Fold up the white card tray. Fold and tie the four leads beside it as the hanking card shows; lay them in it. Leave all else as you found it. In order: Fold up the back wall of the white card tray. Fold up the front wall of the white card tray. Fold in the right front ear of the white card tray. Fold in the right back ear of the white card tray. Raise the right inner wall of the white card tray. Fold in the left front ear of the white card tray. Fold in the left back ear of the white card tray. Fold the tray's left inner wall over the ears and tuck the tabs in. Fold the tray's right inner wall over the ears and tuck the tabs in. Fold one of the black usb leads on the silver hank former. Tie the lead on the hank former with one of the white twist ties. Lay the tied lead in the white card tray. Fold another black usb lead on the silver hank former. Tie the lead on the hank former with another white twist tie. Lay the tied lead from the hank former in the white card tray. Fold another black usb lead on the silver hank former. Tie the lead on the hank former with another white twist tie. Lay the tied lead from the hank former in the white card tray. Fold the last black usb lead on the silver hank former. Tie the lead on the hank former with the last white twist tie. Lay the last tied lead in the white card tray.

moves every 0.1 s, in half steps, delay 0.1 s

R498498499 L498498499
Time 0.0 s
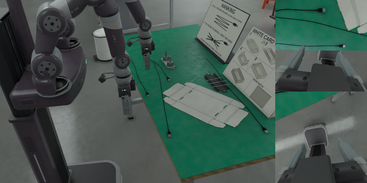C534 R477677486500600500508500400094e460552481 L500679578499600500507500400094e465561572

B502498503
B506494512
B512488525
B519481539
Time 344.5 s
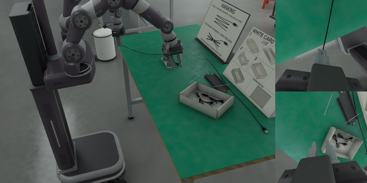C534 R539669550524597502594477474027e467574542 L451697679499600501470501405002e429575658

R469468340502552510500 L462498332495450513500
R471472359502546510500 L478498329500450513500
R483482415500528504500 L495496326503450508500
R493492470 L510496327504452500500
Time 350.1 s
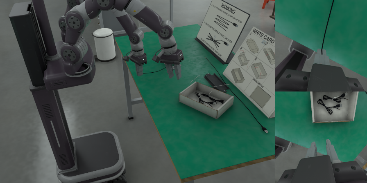C534 R533663519518598497580484442030e464572531 L487698591500600500552500414002e447585608

L436486656500570500500
L454484665504572500500
L480478670504572500500
L505470666504572502500
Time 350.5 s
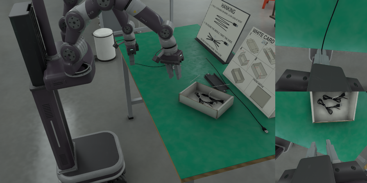C534 R533663519518598497580484442030e464572531 L478695623501600499503499400002e442577627

L529454654504570500500
L550440640505566498500
L575422622506564496500
L596410603508564493500
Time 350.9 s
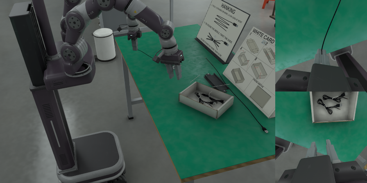C534 R533663519518598497580484442030e464572531 L488683652501600499456500410002e441574642

L618410585514568482500
L635422569519572472500
L648442553524578467500
L655462544528584467500
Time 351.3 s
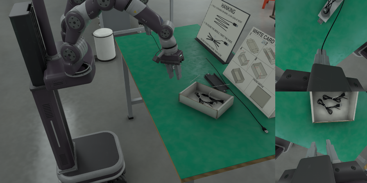C534 R533663519518598497580484442030e464572531 L514668667518598506419518444002e446577647

L658486529532584472500
L650506519533578474500
L618522511527558478500
L581534512520538483500
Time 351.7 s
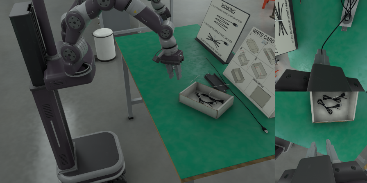C534 R533664519518598497580484442030e464572531 L544669672537592510407538498002e459591649

L553556520514522491500
L533576528508512497500
L515572528503502499500
L495558522499494502500
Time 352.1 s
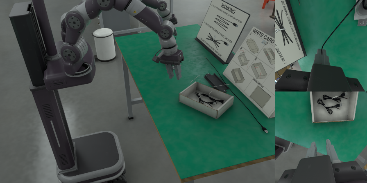C534 R533664519518598497580484442030e464572531 L551683677541591512409540510002e465606652

L462552521491482509500
L427556523485468517500
L392552517477450524500
L368544507474436529500
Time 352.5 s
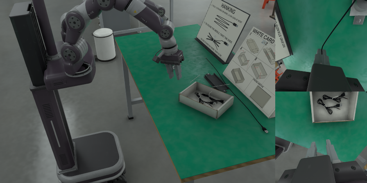C534 R533663519518598497580484442030e464572531 L535696681526596509406527479002e463606656

L375528490475432527500
L391514476478430525500
L397504452481422524500
L397500429485412521500
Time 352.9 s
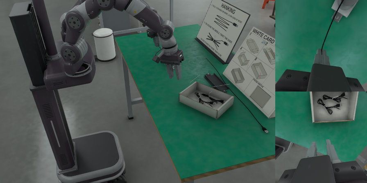C534 R533663519518598497580484442030e464572531 L514699676509600504424509436002e458598655

L408498408488406514500
L424498394492406507500
L447498380495406504500
L470496374496404503500
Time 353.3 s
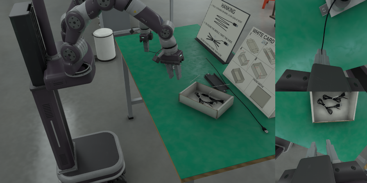C534 R533663519518598497580484442030e464572531 L499699655501600501480502402002e454588645

L496494372496404500500
L519494375496404500500
L543490385496404498500
L563484395496404495500
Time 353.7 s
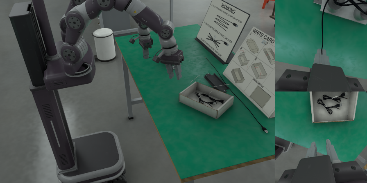C534 R533663519518598497580484442030e464572531 L502698631500600501548501412002e455588630

L580474413494406490500
L594464431490408484500
L603460456487408478500
L609460480484406474500
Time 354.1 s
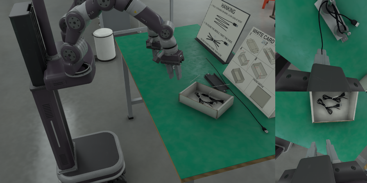C534 R533664519518598497580484442030e464572531 L523691616511599499594489469002e460593624

L606472498481410472500
L598488510480416474500
L581502517481428479500
L570512522482438482500
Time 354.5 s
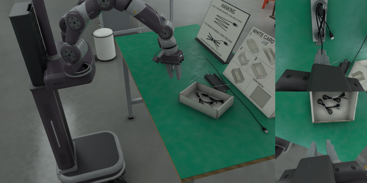C534 R533664519518598497580484442030e464572531 L541690618526597497595475521002e464600625

L570532534480436483500
L575552547475426483500
L568554569473418482500
L555542582473418482500
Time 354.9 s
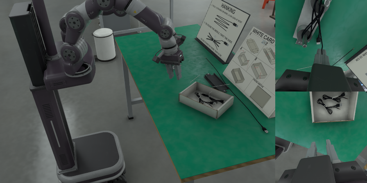C534 R533664519518598497580484442030e464572531 L555699628537593499568474568002e470616630

L534524583474428485500
L515512564480446490500
L498494508498494499500
L481486450517542506500
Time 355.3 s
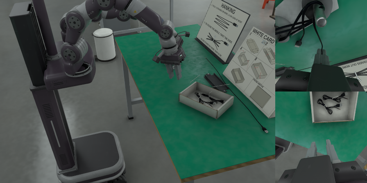C534 R533663519518598497580484442030e464572531 L559703639542591501540480589002e471621635

L461486419528574512500
L448492422528578516500
L462496451516552513500
L482498482506522505500
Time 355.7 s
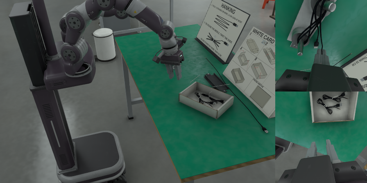C534 R533664518518598497580484442030e464572531 L552701624534594499577472557002e470615628

hold
hold
hold
hold
R498498499
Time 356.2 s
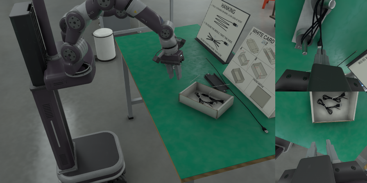C534 R533664519518598497580484442030e464572531 L551701624534594499579472555002e470614628

R498498499
L498498499
hold
hold
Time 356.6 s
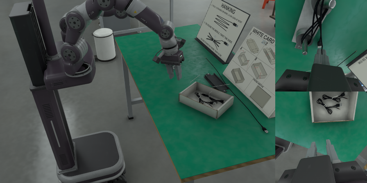C534 R533664518518598497580484442030e464572531 L551701624534594499579472555002e470614627

hold
L496496503500500500512
hold
hold
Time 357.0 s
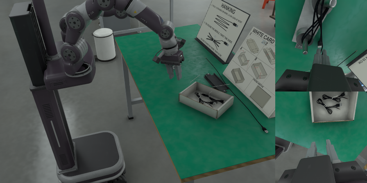C534 R533664518518598497580484442030e464572531 L551701624534594499579472555014e470614627

hold
L504496493500500500504
L512490477
R497498501 L516472468
